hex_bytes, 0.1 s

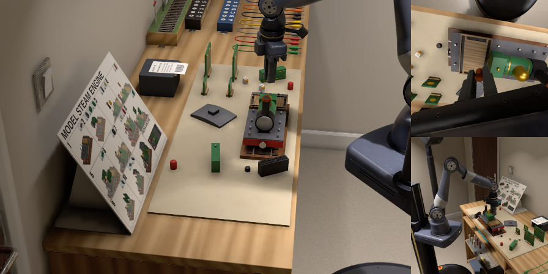R 180 897 1723, 0 100 1, 29 1 -96, 14. Base. Camera 1904, 0 54 84, 100 0 0

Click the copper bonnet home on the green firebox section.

7C98668367F87FF7D6FFF800800800
